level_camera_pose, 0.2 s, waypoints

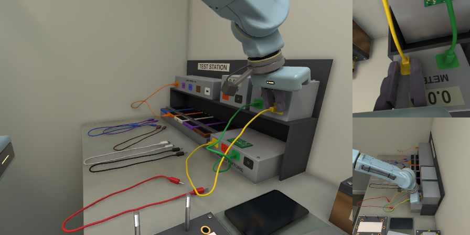R 224 88 419, 38 90 19, -45 0 89, 17. Base. Camera 275, 1 28 96, 100 -2 0
R556522355538590519455500589017 B500500500

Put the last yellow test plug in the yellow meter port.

R551518355537591519456499590017
